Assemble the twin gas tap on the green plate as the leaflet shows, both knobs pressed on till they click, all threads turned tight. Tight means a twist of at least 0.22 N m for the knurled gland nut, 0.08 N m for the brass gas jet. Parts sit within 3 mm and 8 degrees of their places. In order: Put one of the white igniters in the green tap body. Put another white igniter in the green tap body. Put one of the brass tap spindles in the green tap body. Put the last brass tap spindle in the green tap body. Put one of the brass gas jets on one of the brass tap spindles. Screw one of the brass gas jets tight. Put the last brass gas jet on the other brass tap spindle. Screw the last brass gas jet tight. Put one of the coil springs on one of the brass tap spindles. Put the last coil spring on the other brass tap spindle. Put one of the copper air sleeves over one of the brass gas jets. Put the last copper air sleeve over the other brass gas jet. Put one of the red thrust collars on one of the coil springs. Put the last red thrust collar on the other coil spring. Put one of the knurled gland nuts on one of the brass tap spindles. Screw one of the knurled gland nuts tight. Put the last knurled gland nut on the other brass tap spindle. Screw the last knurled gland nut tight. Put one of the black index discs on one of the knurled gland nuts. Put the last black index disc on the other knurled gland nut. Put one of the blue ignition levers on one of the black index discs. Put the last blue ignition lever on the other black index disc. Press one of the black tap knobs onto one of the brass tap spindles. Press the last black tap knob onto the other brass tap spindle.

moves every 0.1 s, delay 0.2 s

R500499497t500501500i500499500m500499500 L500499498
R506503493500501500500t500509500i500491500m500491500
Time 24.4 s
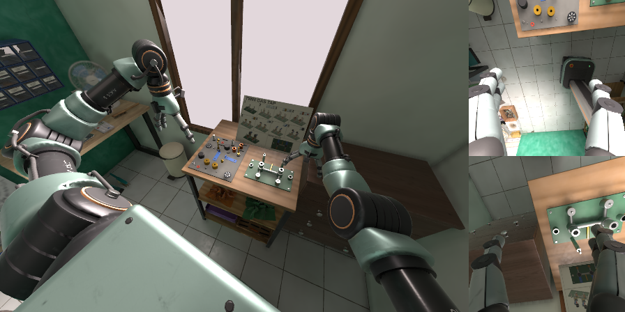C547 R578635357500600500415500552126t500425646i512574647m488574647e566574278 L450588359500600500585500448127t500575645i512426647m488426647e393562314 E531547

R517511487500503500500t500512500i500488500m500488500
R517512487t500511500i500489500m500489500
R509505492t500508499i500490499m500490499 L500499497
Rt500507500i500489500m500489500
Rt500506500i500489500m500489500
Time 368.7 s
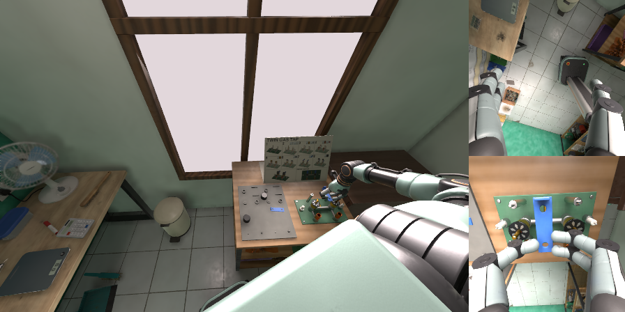C546 R631682351502600501600498506016t500481630i512514631m488514631e626578285 L365584255500600502590499543127t500575645i512426647m488426647e371560182 E474546

R512504500
hold
hold
hold
hold
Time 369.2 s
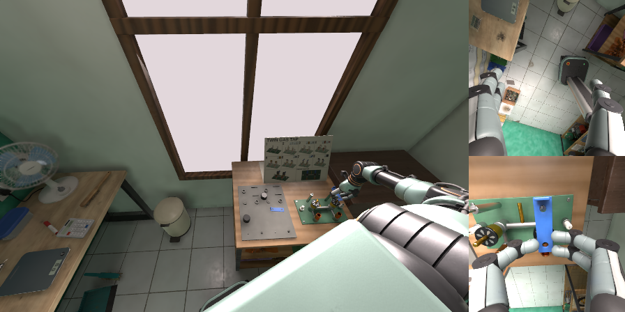C546 R640684351502600501600498506016t500481630i512514631m488514631e624583285 L364584255500600501590499543127t500575645i512426647m488426647e371560182 E474546

hold
R499499498
R499498498
hold
hold
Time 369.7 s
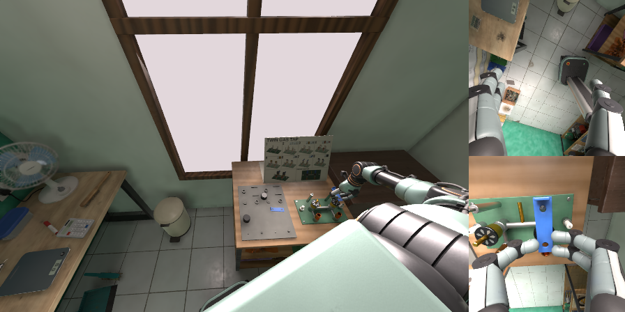C546 R640684351503600501600497506016t500481630i512514631m488514631e624583285 L364584255500600502590499543127t500575645i512426647m488426647e371560182 E474546

hold
R499502499
R499505499
R499505499
R500504499500499500500
R500504499
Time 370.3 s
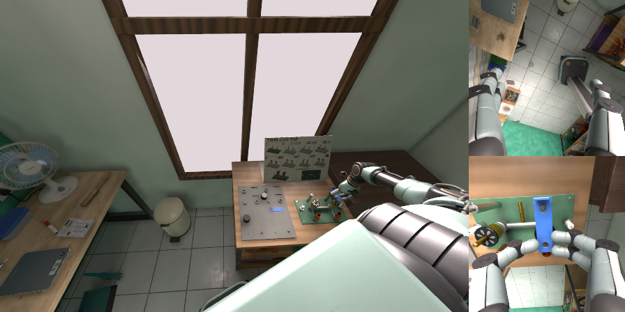C546 R639686351502600501600498506016t500481630i512514631m488514631e623585285 L364584255500600502590499543127t500575645i512426647m488426647e371560182 E474546

R500504499
R500502499
hold
hold
hold
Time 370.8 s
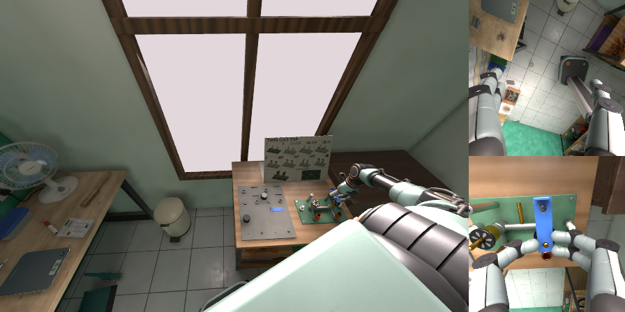C546 R639688351502600501600498507016t500481629i512514631m488514631e622587285 L364584255500600502590499543127t500575645i512426647m488426647e371560182 E474546

R500502499
R500505499
R500505499
R500505499
R500506499
R500505499
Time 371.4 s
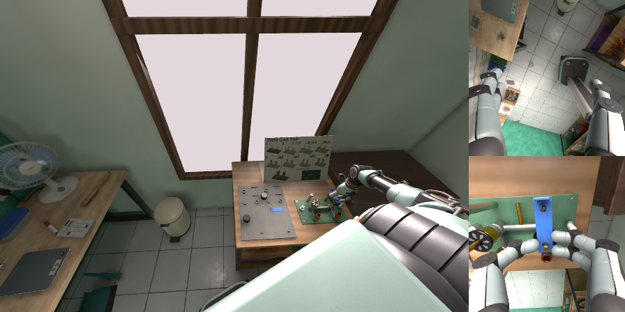C546 R639690351502600501600498507016t500481629i512514631m488514631e621590285 L364584255500600502590499543127t500575645i512426647m488426647e371560182 E474546

R500504499
R500503499
Ri500496498m500497500
hold
hold
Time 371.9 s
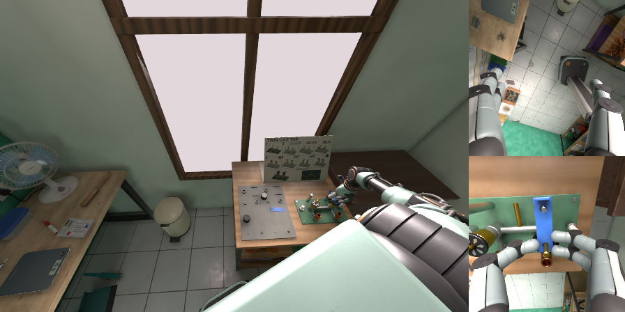C546 R640693351502600501600498507016t500481629i512514631m488514631e618593285 L365584255500600502590499543127t500575645i512426647m488426647e371560182 E474546

Rt500502499i500498499m500499499
Rt500501500i500501500m500500499
Rt500498500i500502500m500502499
Rt500497500i500503500m500503500
Rt500495500i500505500m500506500
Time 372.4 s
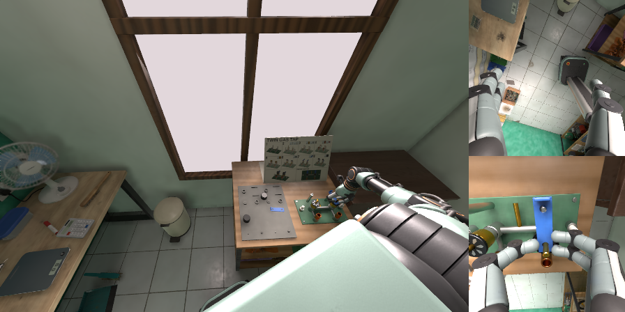C546 R640693351502600501600498507016t500481630i512514631m488514631e618593285 L364584255500600502590499543127t500575645i512426647m488426647e371560182 E474546

R500499499i500507500m500508500
Rm500506500
hold
hold
hold
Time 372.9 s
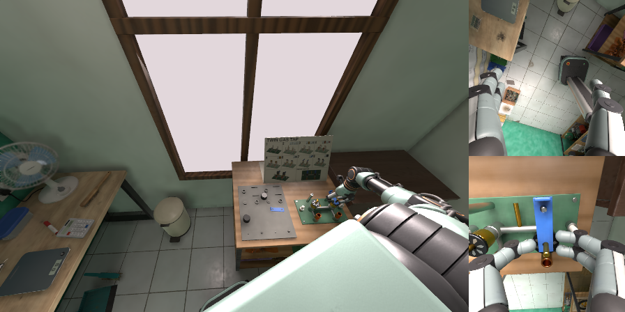C546 R639693351502600501600498507028t500476629i512521631m488522631e619593285 L364584255500600502590499543127t500575645i512426647m488426647e371560182 E474546

R501492499
R501481499
R496471501500496500500i500501500m500501500
R487467503500490500500
R472474504500482501500
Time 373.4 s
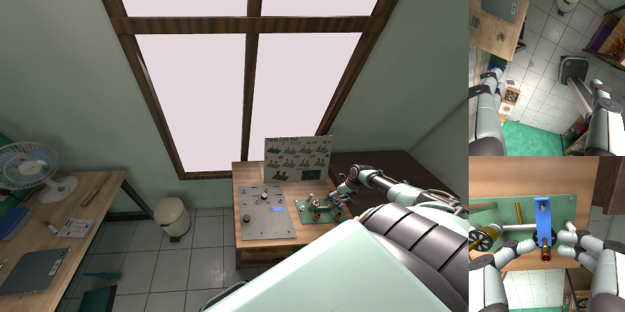C546 R640688351503600501600497507029t500476629i512522631m488522631e621589285 L364584255500600501590499543127t500575645i512426647m488426647e371560182 E474546

R454486507499475501500
R444499508499470501500
R443508507500469501500
R444515504500469500500
R444519502500469500500
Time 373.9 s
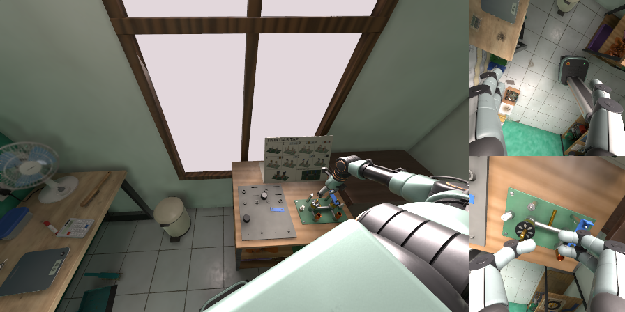C546 R615681355501600501585498553030t500476630i512523631m488523631e624583285 L365585255500600501590499543127t500575645i512426647m488426647e371560182 E474546

R444522500500469500500
R445524498500469500500
R446524495500471500500
R447524493500473500500
R449523490500475500500
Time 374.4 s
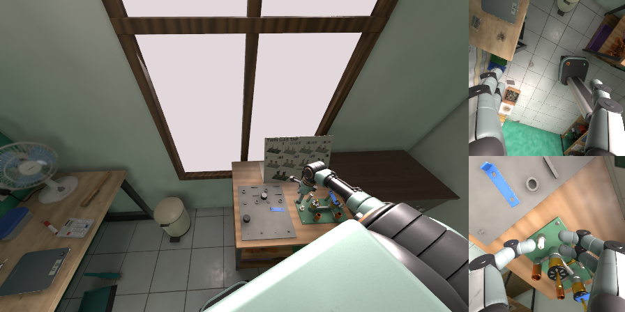C546 R585693355501600501542498591030t500476630i512523631m488523631e606610281 L365584255500600501590499543127t500575645i512426647m488426647e371560182 E474546

R455520488500479500500
R464515488500484500500
R474509489500489500500
R485504493500494500500
hold
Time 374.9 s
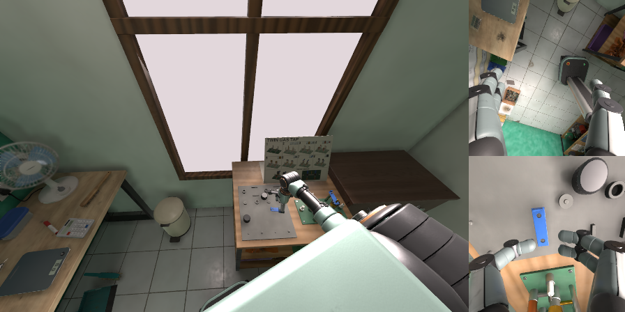C546 R564703350500600501509499600030t500476630i512523631m488523631e590622277 L365585255500600502590499543127t500575645i512426647m488426647e371560182 E474546

hold
R501499500
hold
hold
R501507498501500500500
R502514498
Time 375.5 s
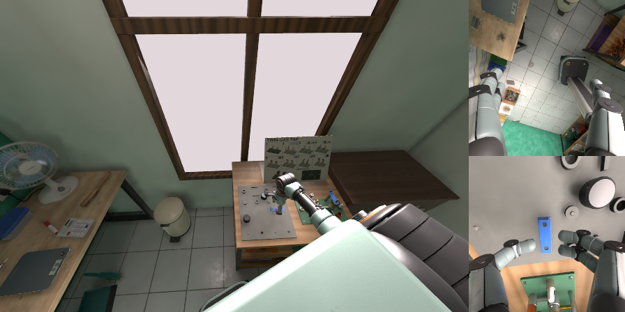C546 R561703349500600501505499600030t500476630i512523631m488523631e587624276 L365585255500600502590499543127t500575645i512426647m488426647e371560182 E474546

R502518498
R501518499501500501500
R501515499
R501509499
hold
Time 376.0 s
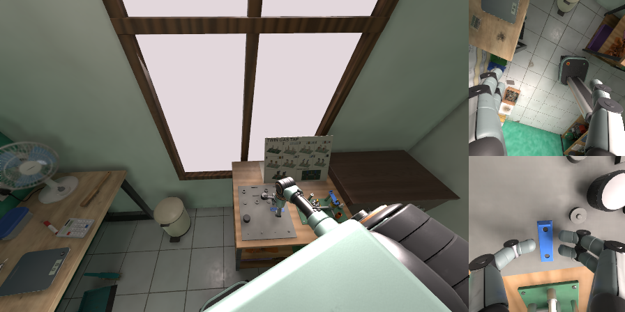C546 R562712349500600502505498600030t500476630i512523631m488523631e584626276 L365585255500600502590499543127t500575645i512426647m488426647e371560182 E474546

hold
Rt500504501i500495500m500495500
Rt500505501
Ri500495500m500495500
Rt500504500i500494500m500495500
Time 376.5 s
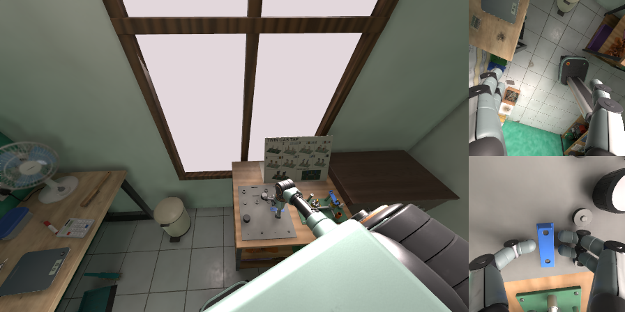C546 R562713349500600503505497600029t500476629i512522631m488523631e583626276 L365585255500600502590499543127t500575645i512426647m488426647e371560183 E474546

R501501501i500495500m500495500
Rt500503500i500495500m500495500
Rt500503500i500500499m500495500
Rt500499500i500499500m500499500
Rt500501499i500498499m500498499
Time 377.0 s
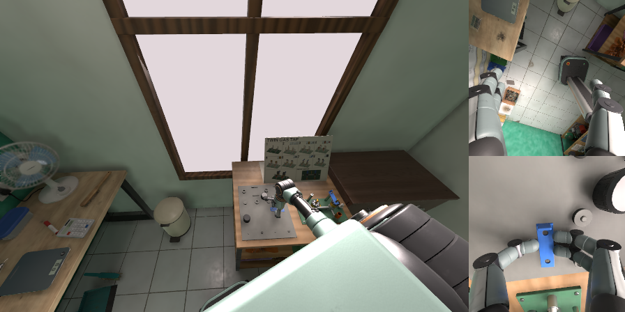C546 R562713349500600503505497600017t500481630i512515631m488515631e583626277 L365585255500600502590499543127t500575645i512426647m488426647e371560183 E474546

Rt500503498i500497499m500497498
hold
R501498499t500504499i500497499
R501495499
R501490500
R501486500
R501484499
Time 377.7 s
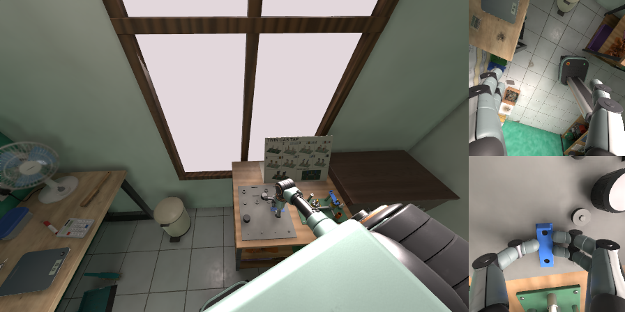C546 R561711349500600503505497600016t500481630i512514631m488514631e584625276 L365585255500600502590499543127t500575645i512426647m488426647e371560182 E474546

R501483499
R500485499
R500490499
R501495500
hold
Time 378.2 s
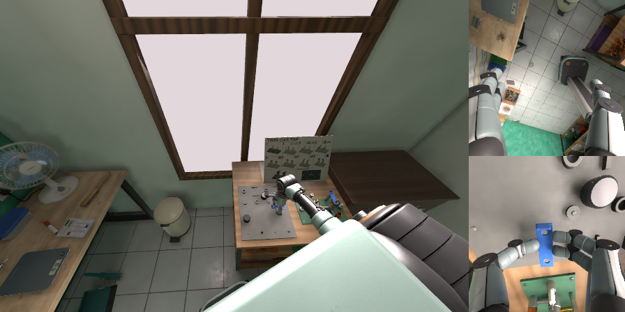C546 R561704349500600503505497600016t500481630i512514631m488514631e588624275 L365584255500600502590499543127t500575645i512426647m488426647e371560182 E474546

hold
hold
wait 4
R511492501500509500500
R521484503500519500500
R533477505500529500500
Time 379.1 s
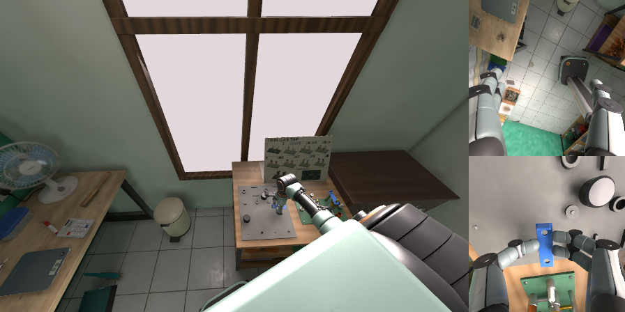C546 R563702349500600503511497599016t500481630i512514631m488514631e590623276 L365585255500600502590499543127t500575645i512426647m488426647e371560182 E474546

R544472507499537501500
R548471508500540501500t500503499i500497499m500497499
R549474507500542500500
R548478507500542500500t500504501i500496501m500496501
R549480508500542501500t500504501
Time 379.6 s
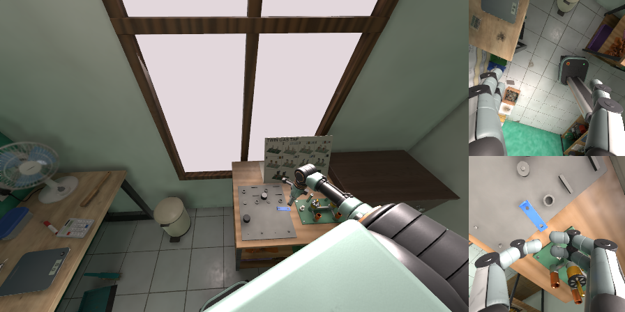C546 R585689353501600502570498572008t500485628i512510629m488511629e610606280 L365584255500600502590499543127t500575645i512426647m488426647e371560182 E474546

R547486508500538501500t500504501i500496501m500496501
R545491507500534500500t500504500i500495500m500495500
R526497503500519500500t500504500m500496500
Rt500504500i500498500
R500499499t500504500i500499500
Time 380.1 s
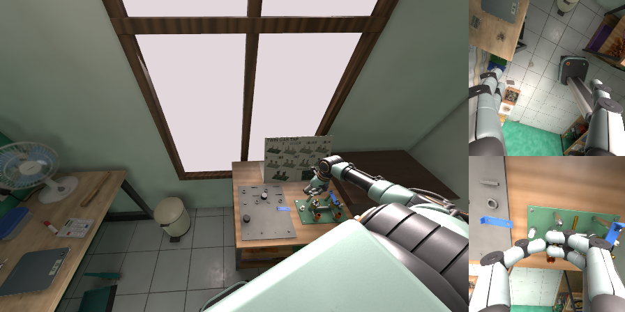C546 R607682357502600501598498518000t500490629i512506631m488506630e620592285 L365584255500600502590499543127t500575645i512426647m488426647e371560182 E474546

Rt500500499
R499499498500493500500t500496500i500502500m500503500
R498499498500483500500t500489501i500511500m500511500
R495501497500472500500t500484502i500518500m500517500
R492503497500463500500t500486501i500517500m500516500
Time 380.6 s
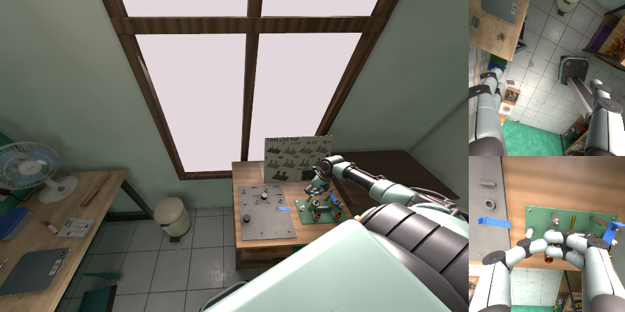C546 R607682357501600501596499529001t500489629i512507631m488507630e620591285 L365585255500600502590499543127t500575645i512426647m488426647e371560182 E474546

R490504496500459500500t500491501m500511500
R488504496500457500500t500496500
R489505496500456500500
R490505496500457500500t500500499
R490505497500457500500
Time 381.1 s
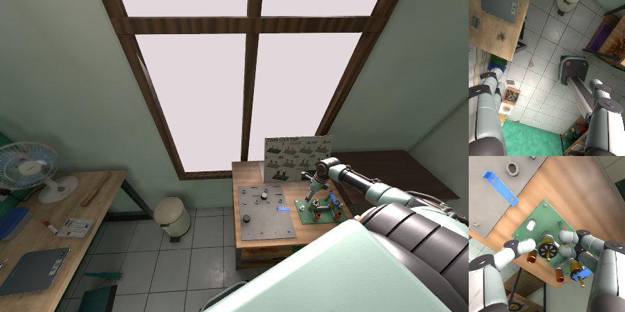C546 R601685355500600501549499587031t500475631i512523631m488523631e618595283 L365584255500600502590499543127t500575645i512426647m488426647e371560182 E474546

R491505497500457500500
R491506496500456500500
R491506496500457500500
R490506496500457500500
R491506497500457500500
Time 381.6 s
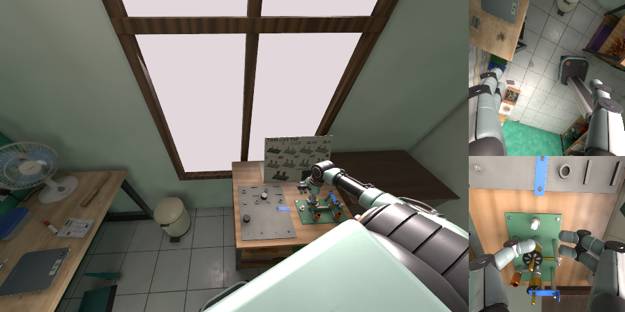C546 R597688354499600501478499598031t500475630i512523631m488523631e616599282 L365584255500600502590499543127t500575645i512426647m488426647e371560182 E474546

R491506497500456501500
R491506497500456500500
R491507497500456500500
R491506497500456500500
R491506497500457500500
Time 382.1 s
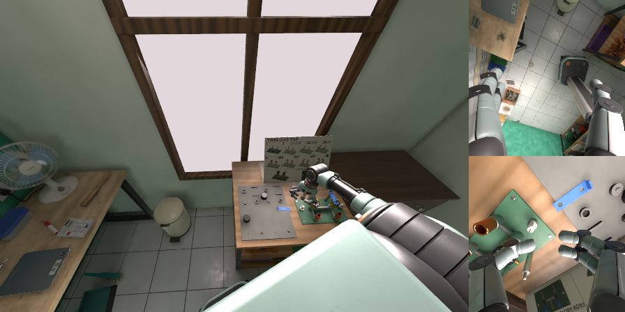C546 R591692352498600500410499543031t500475630i512523631m488523631e611605281 L365584255500600502590499543127t500575645i512426647m488426647e371560182 E474546

R491507496501457500500
R491507496500457500500
R491508496500456500500
R491508497500456500500
R490508497500457500500
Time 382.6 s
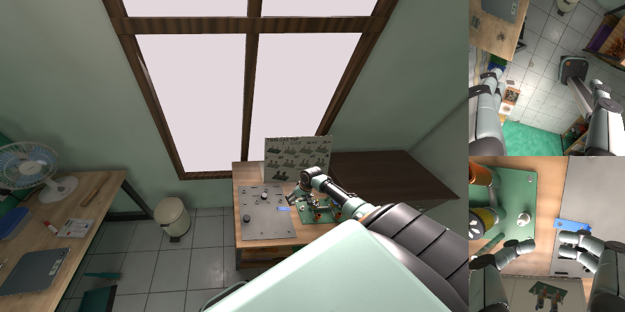C546 R586696351499600499404498471031t500475630i512523631m488523631e608609280 L365584255500600502590499543127t500575645i512426647m488426647e371560183 E474546

R489508497500456500500
R489508496500457501500
R489508496500460501500
R490507496500463500500
R491505497500470500500
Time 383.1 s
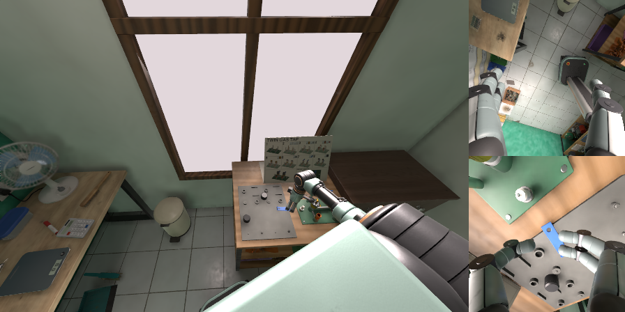C546 R580701350499600498456498410031t500475630i512523631m488523631e602615279 L365585255500600502590499543127t500575645i512426647m488426647e371560182 E474546

R493503498500479500500
R497502498501489500500
hold
R500500499500500500500
hold
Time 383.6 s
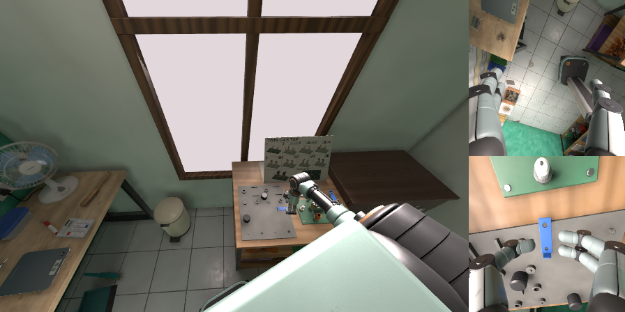C546 R577704348500600498495498400031t500475630i512523631m488523631e598618278 L365585255500600502590499543127t500575645i512426647m488426647e371560182 E474546

hold
R501505499
R502512500
R503517500500499500500
R502518500
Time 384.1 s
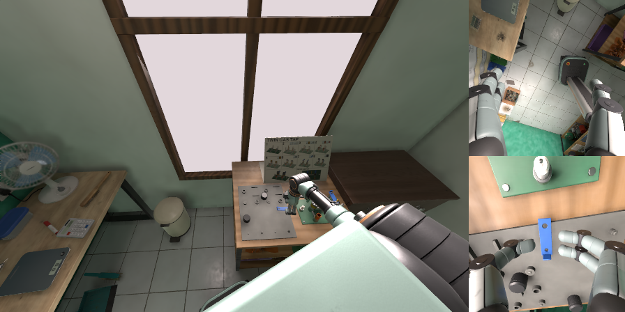C546 R577705349500600498495498400031t500475630i512523631m488524631e597618278 L365585255500600502590499543127t500575645i512426647m488426647e371560182 E474546

R501515499
R501509499
R500504499
hold
hold
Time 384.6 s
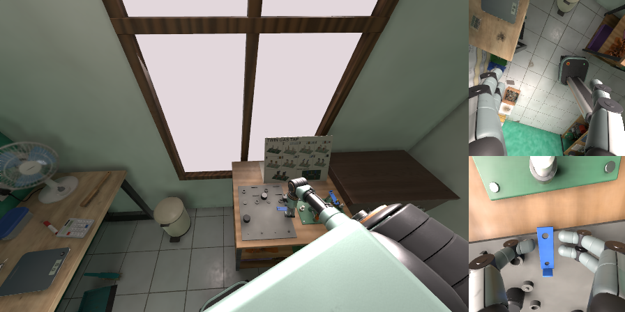C546 R577713349500600498496498400031t500476629i512523631m488524631e592621279 L365585255500600502590499543127t500575645i512426647m488426647e371560182 E474546

Rt500502500i500497500m500497500
Rt500505500i500495500m500495500
Ri500495500
R501500499i500495500m500495500
Rt500503500i500495500m500495500
Ri500495500m500495500
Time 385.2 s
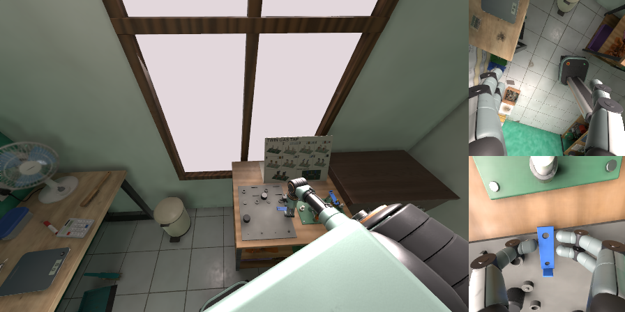C546 R577713349500600498496498400023t500479629i512519631m488519631e592621279 L365585255500600502590499543127t500575645i512426647m488426647e371560182 E474546

Rt500503500i500495500m500495500
Rt500503500i500495500m500495500
Rt500500499i500499499m500499499
Rt500502498i500498498m500498498
hold
R501498500t500504499i500497499m500497499
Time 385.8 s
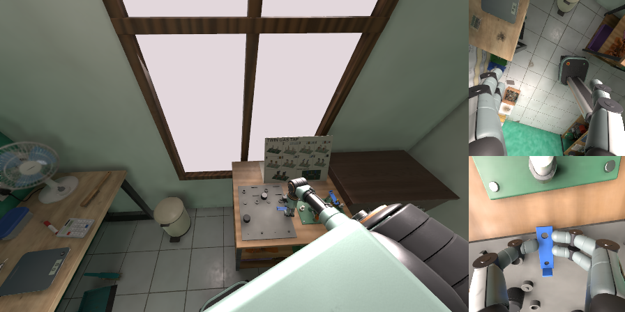C546 R577713349500600498496498400016t500481629i512514631m488514631e592621279 L365585255500600502590499543127t500575645i512426647m488426647e371560183 E474546

R501495500
R501491500
R500487499
R500484499
R501483499
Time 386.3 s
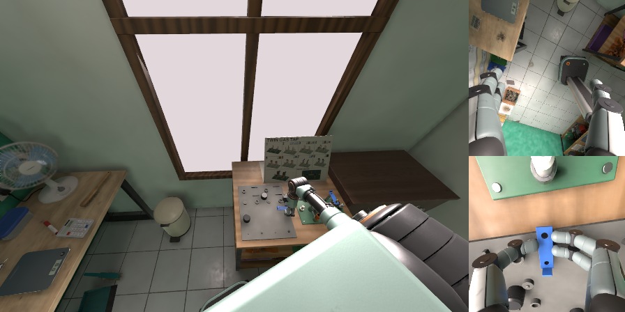C546 R577710349500600498496498400016t500481630i512514631m488514631e594620278 L365584255500600502590499543127t500575645i512426647m488426647e371560182 E474546

R501485500
R501489500
R501494499
hold
hold
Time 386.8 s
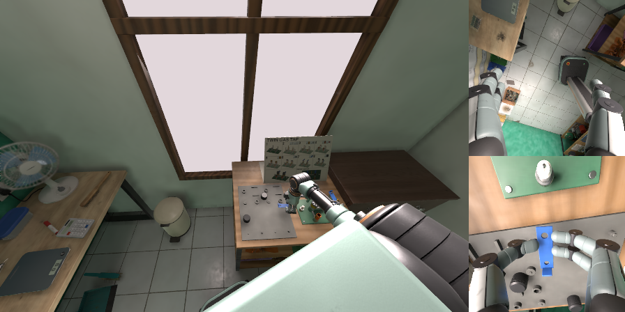C546 R577704349500600498496498400016t500481630i512514631m488514631e598618278 L365584255500600502590499543127t500575645i512426647m488426647e371560182 E474546

R506491500500509501500
R513483501500519501500
R522477501500529500500
R526475500500536500500
R529475501501540500500
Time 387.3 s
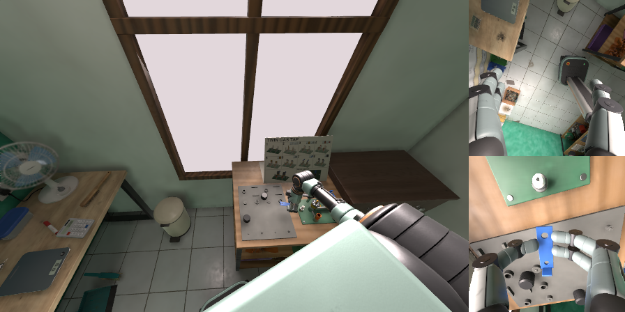C546 R581699349499600498476498403016t500481630i512514631m488514631e605612278 L365585255500600502590499543127t500575645i512426647m488426647e371560182 E474546

R529478501501541500500
R530481501500542500500
R531483501500541500500
R532486502500539500500
R530491502500534500500
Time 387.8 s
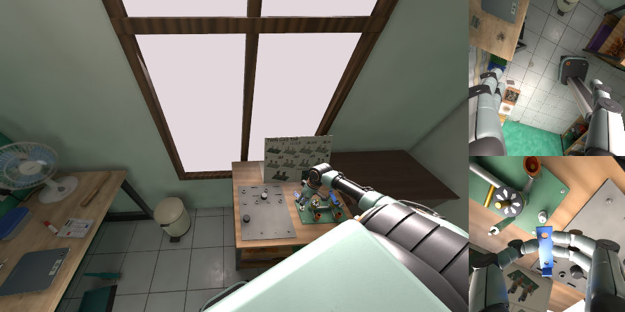C546 R597687350499600500415499447016t500481630i512514631m488514631e620593282 L365584255500600502590499543127t500575645i512426647m488426647e371560183 E474546

R526496501500527500500
R519499500500517500500
R511500499500509500500
hold
hold
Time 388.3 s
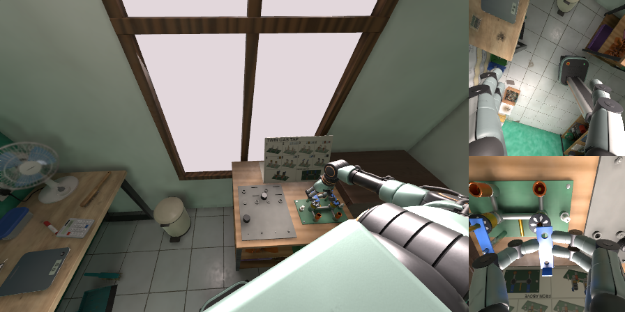C546 R610684351499600500400499494016t500481630i512514631m488514631e623585284 L364584255500600502590499543127t500575645i512426647m488426647e371560182 E474546

hold
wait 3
R499499499
hold
Rt500504497i500498499m500498499
hold
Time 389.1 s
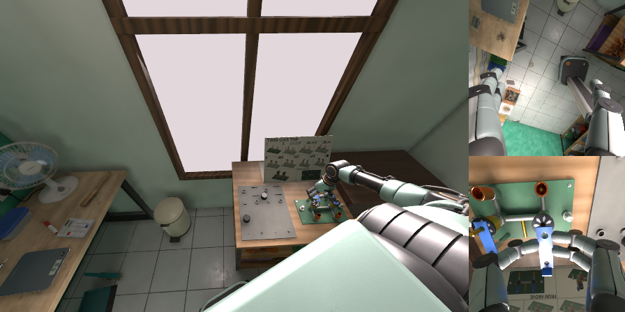C546 R610684351499600500400499495016t500481630i512514631m488514631e623585284 L365584255500600502590499543127t500575645i512426647m488426647e371560182 E474546

R501499499
R502502498
R504504498501500499500
R503504498
R501504498
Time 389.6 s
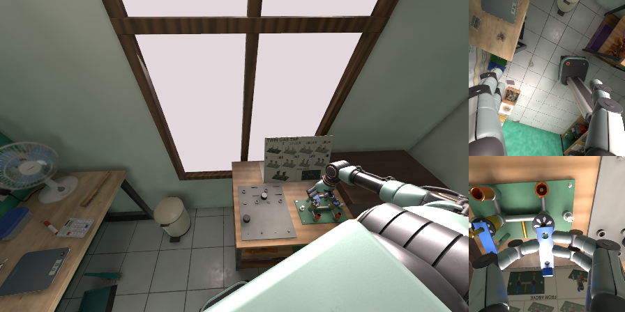C546 R611685351500600501400500495016t500481629i512514631m488514631e623586283 L365584255500600502590499543127t500575645i512426647m488426647e371560182 E474546

R500504499
R500504499
R500502499
hold
hold
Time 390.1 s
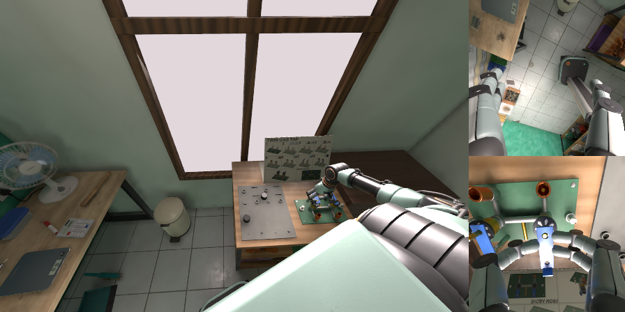C546 R611688351500600501400500495016t500481629i512514631m488514631e622589282 L365584255500600502590499543127t500575645i512426647m488426647e371560182 E474546

hold
R500502499
R500505499
R500505499
R500505499
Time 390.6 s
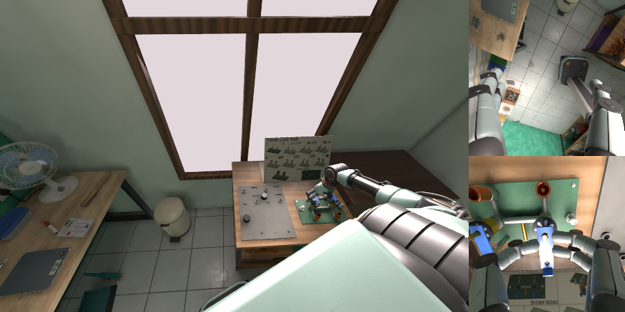C546 R611689351500600501400500495016t500481629i512514631m488514631e622590282 L365584255500600502590499543127t500575645i512426647m488426647e371560182 E474546

R500505499
R500505499
R500504499
R500503499
hold
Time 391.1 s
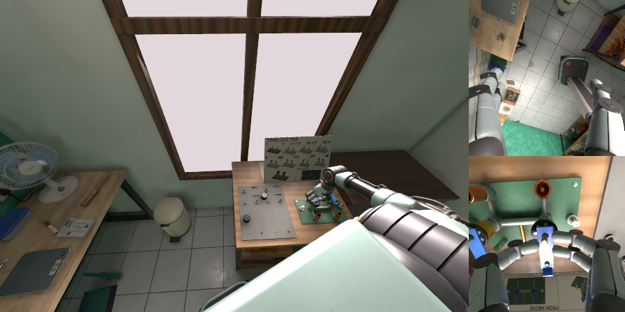C546 R611692351500600501400500495016t500481629i512514631m488514631e619595281 L365584255500600502590499543127t500575645i512426647m488426647e371560182 E474546

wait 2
Rt500502499i500499499m500498499
Rt500501500i500499500m500499500
Rt500498500i500502500m500502500
Rt500497500i500503500m500503500
Rt500495500i500505500m500505500
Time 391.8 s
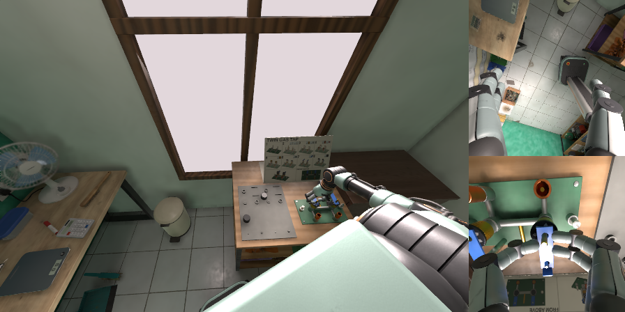C546 R611692351500600501400500495016t500481629i512514631m488514631e619595281 L365584255500600502590499543127t500575645i512426647m488426647e371560182 E474546

R501499499i500507500m500507500
hold
hold
hold
hold
